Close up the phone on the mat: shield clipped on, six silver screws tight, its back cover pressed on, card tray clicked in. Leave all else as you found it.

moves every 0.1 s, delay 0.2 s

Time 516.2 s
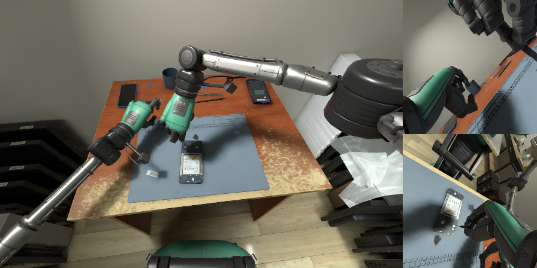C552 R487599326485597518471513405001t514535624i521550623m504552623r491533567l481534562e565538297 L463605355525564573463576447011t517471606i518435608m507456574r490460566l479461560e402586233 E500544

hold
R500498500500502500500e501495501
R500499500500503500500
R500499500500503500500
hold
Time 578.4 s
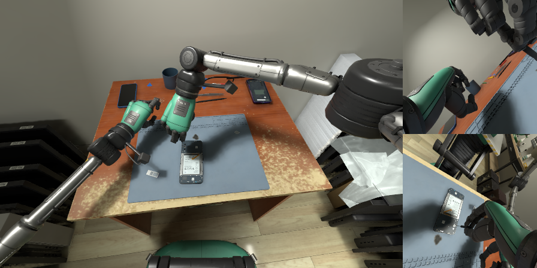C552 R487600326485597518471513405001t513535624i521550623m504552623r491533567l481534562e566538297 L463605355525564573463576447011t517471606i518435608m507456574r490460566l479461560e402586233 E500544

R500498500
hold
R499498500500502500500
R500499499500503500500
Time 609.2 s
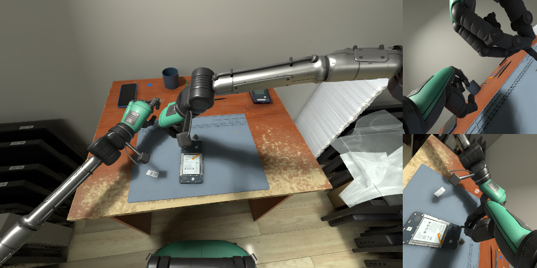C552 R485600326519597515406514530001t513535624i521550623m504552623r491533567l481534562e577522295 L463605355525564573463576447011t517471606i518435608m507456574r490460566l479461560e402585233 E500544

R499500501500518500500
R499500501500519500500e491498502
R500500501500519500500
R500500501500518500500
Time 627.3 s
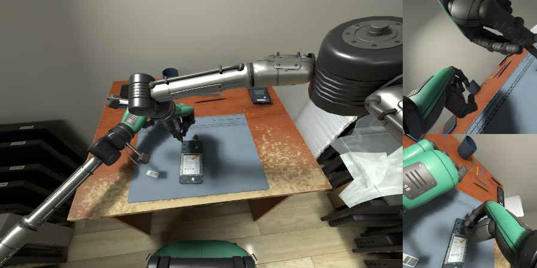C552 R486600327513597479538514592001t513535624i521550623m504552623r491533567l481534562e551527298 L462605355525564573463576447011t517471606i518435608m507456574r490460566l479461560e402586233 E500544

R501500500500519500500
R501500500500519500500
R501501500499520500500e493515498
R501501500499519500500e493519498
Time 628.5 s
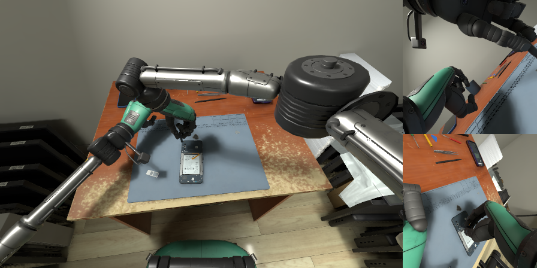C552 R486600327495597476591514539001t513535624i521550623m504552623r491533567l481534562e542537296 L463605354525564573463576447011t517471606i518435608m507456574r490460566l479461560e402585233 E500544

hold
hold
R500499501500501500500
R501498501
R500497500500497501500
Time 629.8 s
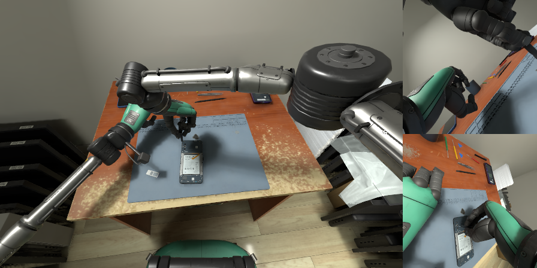C553 R486598328510597477550514585001t513535624i521550623m504552623r491533567l481534562e551531298 L463605354525564573463576447011t517471606i518435608m507456574r490460566l479461560e402585233 E500544

R499499496500441500500e538487499
R499500495500441500500e539491497
R500500496500441501500e538493495
R500499497500441501500e536495493
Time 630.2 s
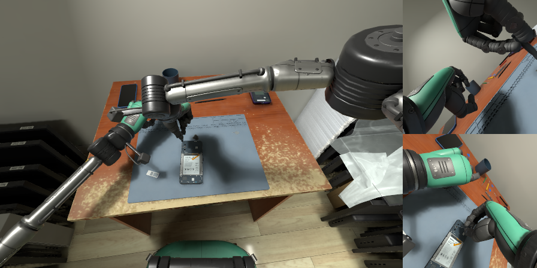C552 R485599327524597492471515595001t513535624i521550623m504552623r491533567l481534562e565527298 L463605355525564573463576447011t517471606i518435608m507456574r490460566l479461560e402586233 E500544

R501500496500441501500
R501499497500446501500e522493494
R502500499500451501500
R502499500500454501500
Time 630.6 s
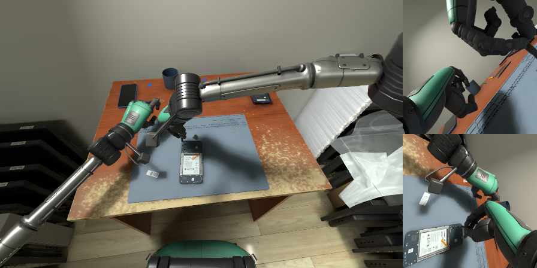C552 R485599325521597514408515536001t513535624i521550623m504552623r491533567l481534562e577525295 L463605355525564573463576447011t517471606i518435608m507456574r490460566l479461560e403586233 E500544

R503500500499455501500
R503500499499455500500
R503500500500451500500
R503500500500446500500
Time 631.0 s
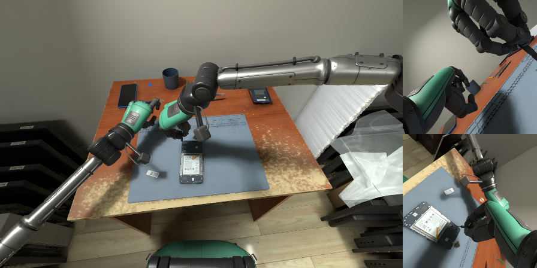C552 R486599325510597522403515482001t513535624i521550623m504552623r491533567l481534562e580529295 L463605355525564573463576447011t517471606i518435608m507456574r490460566l479461560e403586233 E500544

R503500501500443500500
R503500501500441500500
R503500501500447500500e465504506
R502500501500456500500
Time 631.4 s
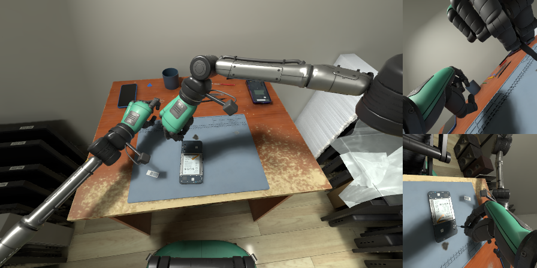C552 R486599326493597523440515421001t513535624i521550623m504552623r491533567l481534562e571537296 L463605355525564573463576447011t517471606i518435608m507456574r490460566l479461560e402586233 E500544

R501500502500473500500
R500501501500490500500
R500501500501502499500
R500501500501507499500
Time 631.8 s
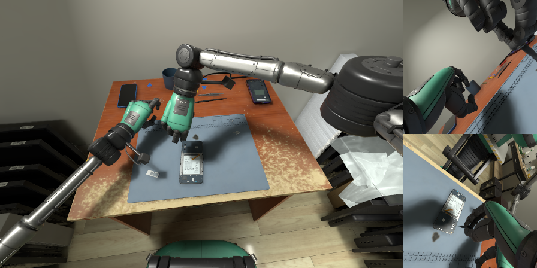C552 R487599326481597516487513402001t513535624i521550623m504552623r491533567l481534562e562537297 L463605355525564573463576447011t517471606i518435608m507456574r490460566l479461560e403586233 E500544

R500501499500506499500
hold
hold
hold
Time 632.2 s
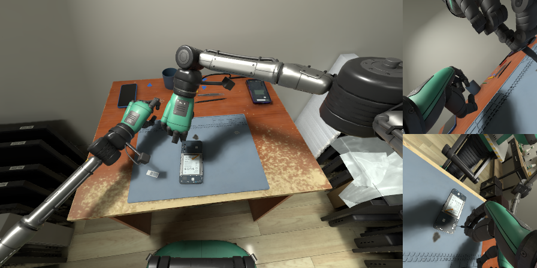C552 R487600326483597517481514403001t513535624i521550623m504552623r491533567l481534562e563537297 L463605355525564573463576447011t517471606i518435608m507456574r490460566l479461560e402586233 E500544

R500499500500502500500
R500499500500504500500
hold
hold
R500501500
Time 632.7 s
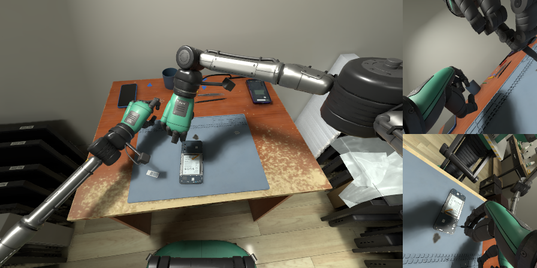C552 R487600326484597518478514404001t513535624i521550623m504552623r491533567l481534562e564538297 L463605355525564573463576447011t517471606i518435608m507456574r490460566l479461560e403586233 E500544

hold
R500501500
R500501500
hold
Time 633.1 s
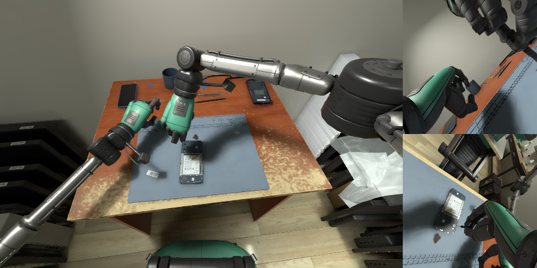C552 R487600326484597518477514404001t513535624i521550623m504552623r491533567l481534562e564538297 L463605355525564573463576447011t517471606i518435608m507456574r490460566l479461560e403586233 E500544

hold
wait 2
R500501500
hold
R501501500
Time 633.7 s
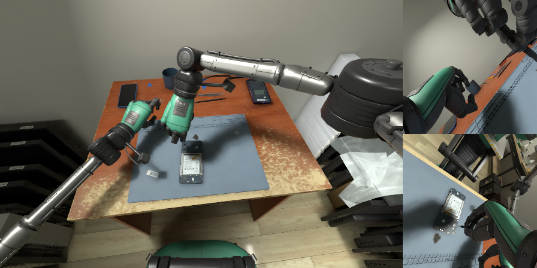C552 R487600326484597518477514404001t513535624i521550623m504552623r491533567l481534562e564538297 L463605355525564573463576447011t517471606i518435608m507456574r490460566l479461560e403586233 E500544

R501501500500503500500
R500501500500507500500
R500501500500511500500e508497500
R500501500500513500500
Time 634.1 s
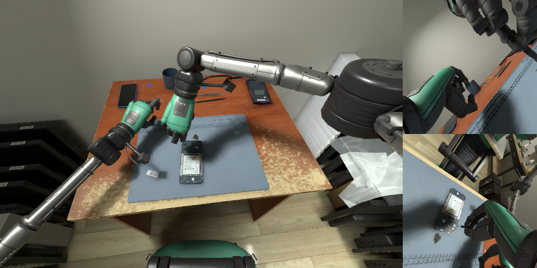C552 R487600326484597518475514404001t513535624i521550623m504552623r491533567l481534562e565538297 L463605355525564573463576447011t517471606i518435608m507456574r490460566l479461560e403586233 E500544

R500500499500514500500
R500500499500514500500
R499500499500514500500
R499500500500514500500
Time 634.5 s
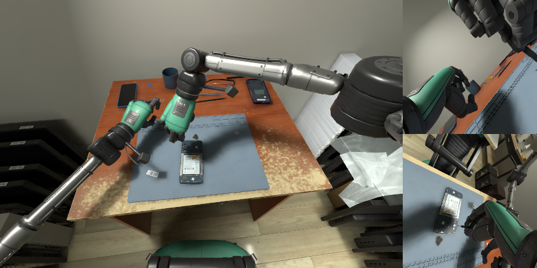C552 R487600326488597521456514411001t513535624i521550623m504552623r491533567l481534562e569537297 L463605355525564573463576447011t517471606i518435608m507456574r490460566l479461560e402585233 E500544

R499500499500514500500
R500500499500514500500
R500500500500514500500
R499500500500514500500e507495499
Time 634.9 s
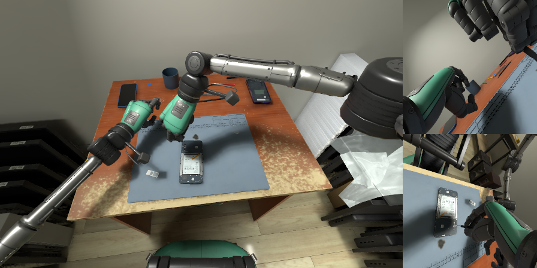C552 R486600326492597523442515420001t513535624i521550623m504552623r491533567l481534562e573537296 L463605355525564573463576447011t517471606i518435608m507456574r490460566l479461560e402585233 E500544

R499500500500512500500
R499500499500509501500
R500500500500505501500
hold
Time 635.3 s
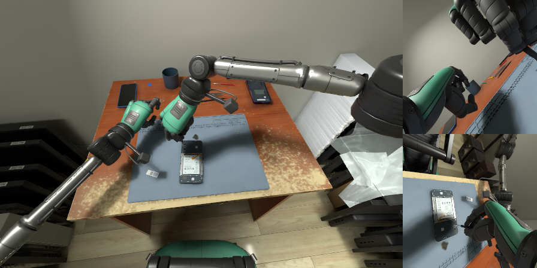C552 R486600326497597524428515432001t513535624i521550623m504552623r491533567l481534562e575535295 L462605355525564573463576447011t517471606i518435608m507456574r490460566l479461560e402585233 E500544

hold
hold
R499498499500501500500
R499497499
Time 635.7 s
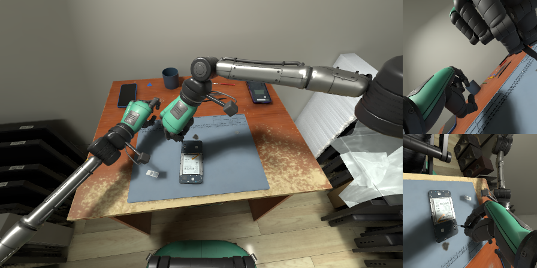C552 R486600326497597524426514434001t513535624i521550623m504552623r491533567l481534562e576535295 L463605355525564573463576447011t517471606i518435608m507456574r490460566l479461560e402585233 E500544

R500497499500498500500
R500497500500492500500
R501498500500484500500
R501499500500476500500
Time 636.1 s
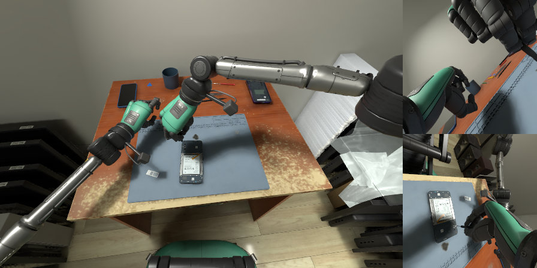C552 R486599325496597524429514431001t513535624i521550623m504552623r491533567l481534562e576535295 L463605354525564573463576447011t517471606i518435608m507456574r490460566l479461560e402585233 E500544

R502500501500467500500e479502504
R502500501500462500500
R501499502500464500500
R501500501500471500500
